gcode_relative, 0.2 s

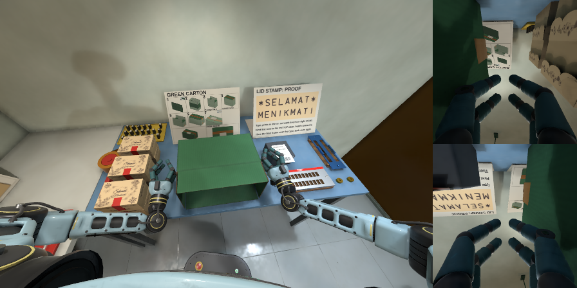R 555 -187 145, 94 32 9, -32 95 0, 12, tips 18 -14 131, 19 14 131, -19 14 131, -19 -13 131. L 448 260 145, 99 15 8, -15 99 1, 12, tips 19 14 131, 19 -14 131, -19 -14 131, -19 14 131. Base. Head 6 49. Camera 130 8 669, 66 6 -75, 10 -100 0

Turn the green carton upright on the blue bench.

T1 G91 G1 X-2.3 Y10.0 Z0.5 A0.0 B0.0 C0.0 S12.5
T2 G91 G1 X1.9 Y-10.2 Z-0.2
